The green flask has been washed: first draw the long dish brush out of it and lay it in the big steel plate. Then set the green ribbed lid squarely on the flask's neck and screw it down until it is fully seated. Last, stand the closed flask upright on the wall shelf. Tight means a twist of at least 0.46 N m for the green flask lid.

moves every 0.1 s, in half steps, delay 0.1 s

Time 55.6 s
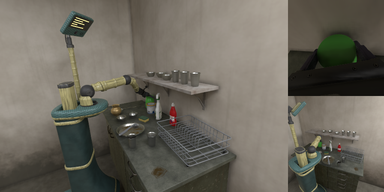C515 R511628705564553556565501424095e452557611

R521552492493508505500
hold
R521552492493508505500
hold
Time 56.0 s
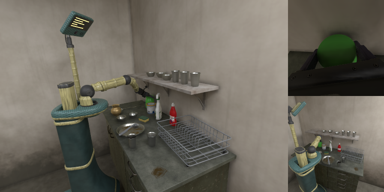C515 R511628705565553555564501423095e452557611

R521552492493510505500
hold
R509508506498500501500
hold
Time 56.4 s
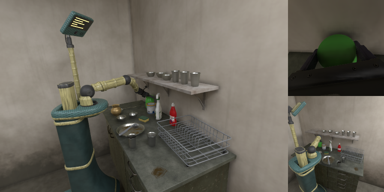C515 R511628705566553554563501422095e451557612

hold
hold
hold
R490500492500498500500
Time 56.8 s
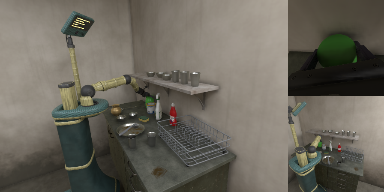C515 R511628706565554554564501423095e451556612

R470490482499496498500
R444480469498494501500
R425474460498494501500
R414480455498494501500
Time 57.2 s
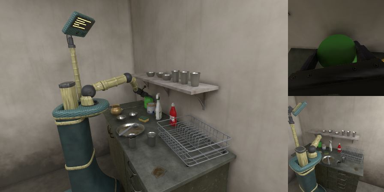C515 R505626702563554555566500425095e453549608

R408486452500492500500
R403484449500490500500
R403482446500490500500
R404482448500492500500e495456482
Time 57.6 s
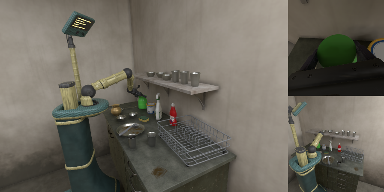C515 R485623692560554559570500429095e455538600

R404480448500492500500e489456488
R407470451500492500500
R412458452500494500500
R419442454
